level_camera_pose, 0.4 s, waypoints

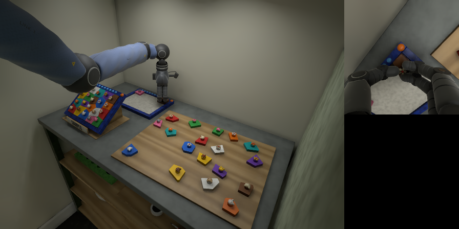R -44 533 989, 0 100 1, 4 1 -100, 4, tips 0 -17 158, 15 10 160, -15 9 160. Base. Camera 563, 1 54 84, 100 -2 0
R489633497500600501504501400004t500500500i500500500m500500500 B500500500

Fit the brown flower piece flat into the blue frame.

R489634497500600501504501400000t500502499i500498499m500498499
